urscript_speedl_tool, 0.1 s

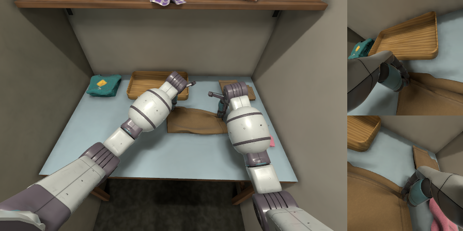R 268 696 568, -7 98 -19, 36 20 91, 0, tips 21 54 151, 30 68 153, 6 68 153. L -14 693 627, 9 98 -15, 54 -18 -82, 0, tips 22 -51 151, 30 -70 155, 6 -68 153. Base. Camera 1529, 0 78 63, 100 0 0

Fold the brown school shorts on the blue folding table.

speedl(in_tool([-0.003, 0.007, -0.007, 0.00, 0.00, 0.00]), a=5) # right
rq_move(237) # right
set_thumb([0.003, -0.013, -0.002]) # right
set_index([0.000, 0.000, 0.000]) # right
set_middle([0.000, 0.000, 0.000]) # right
speedl(in_tool([0.000, -0.008, -0.002, 0.00, 0.00, 0.00]), a=5) # left
rq_move(233) # left
set_thumb([-0.002, 0.020, 0.003]) # left
set_index([0.000, 0.000, 0.000]) # left
set_middle([0.000, 0.000, 0.000]) # left
set_base([0.000, 0.000, 0.00])
